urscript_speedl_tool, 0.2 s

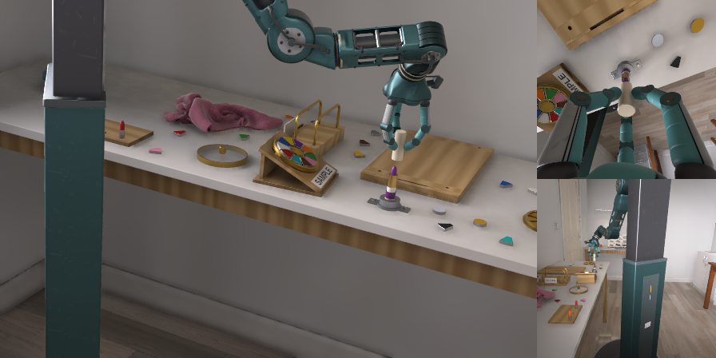R 329 613 1755, 0 100 0, 18 0 -98, 17, tips 0 -17 152, 15 9 152, -14 8 152. Base. Camera 761, 3 38 92, 100 -9 0

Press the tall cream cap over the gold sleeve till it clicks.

speedl(in_tool([-0.001, 0.000, 0.006, 0.00, 0.00, 0.00]), a=5)
rq_move(251)
set_thumb([0.000, 0.011, -0.006])
set_index([-0.010, -0.005, -0.007])
set_middle([0.011, -0.008, -0.006])
set_base([0.000, 0.000, 0.00])
